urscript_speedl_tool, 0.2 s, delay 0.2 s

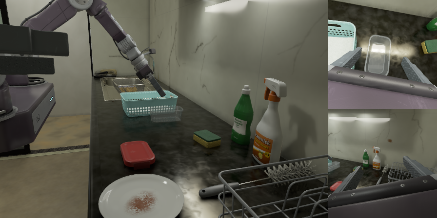R -148 23 307, 84 7 54, 53 -29 -80, 110. L -11 230 1060, 58 81 6, 14 -3 -99, 110. Camera 377, 0 29 96, 100 -2 0

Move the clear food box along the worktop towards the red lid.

speedl(in_tool([-0.001, 0.001, 0.003, 0.00, 0.00, 0.00]), a=5) # right
rq_move(0) # right
speedl(in_tool([-0.032, -0.003, 0.083, 0.09, -0.20, -0.08]), a=5) # left
rq_move(0) # left
